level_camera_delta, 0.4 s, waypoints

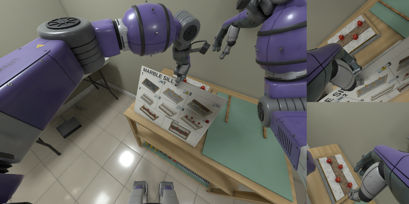R 258 204 402, 0 100 0, 2 0 100, 42, tips 15 18 124, 24 76 126, 6 76 125, -10 40 66. L 112 333 365, -25 91 -34, -54 -42 -73, 0, tips 16 -41 124, 23 -53 124, 7 -52 124, -10 -43 55. Base. Head 1 53. Camera 595, 0 80 61, 100 0 0

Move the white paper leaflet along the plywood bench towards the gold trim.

R500500500500500500501t499500501m500500500r500500500 L503509506500500500500t502469483i497513494m497516491r500500500 B500500500 E499500
